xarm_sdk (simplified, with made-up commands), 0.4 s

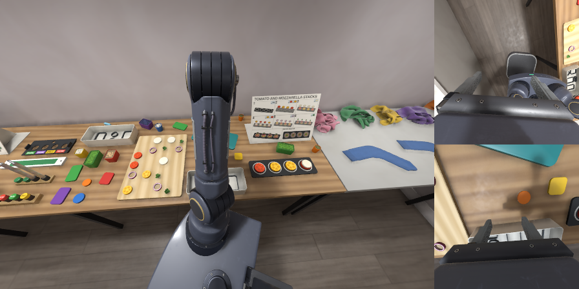R 170 -472 874, 0 0 -100, -93 -36 0, 66. L 334 270 1249, 0 0 -100, 0 -100 0, 110. Base. Head -70 52. Camera -4 -71 1523, 21 -58 -79, -94 -34 0
right.set_servo_cartesian([170.0, -472.2, 874.3, 179.8, 0.0, -68.8])
right.set_gripper_position(507)
left.set_servo_cartesian([334.3, 270.5, 1248.8, -180.0, 0.0, 0.0])
left.set_gripper_position(850)
base.move(0.0, 0.0, 0.0)
head.move(-70.1, 52.0)

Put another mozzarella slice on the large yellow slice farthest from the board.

right.set_servo_cartesian([271.3, -441.2, 868.4, 180.1, 0.0, -69.0])
left.set_servo_cartesian([334.6, 270.4, 1248.7, -180.0, 0.1, 0.0])
base.move(0.0, 0.1, 0.0)
head.move(-70.0, 51.9)
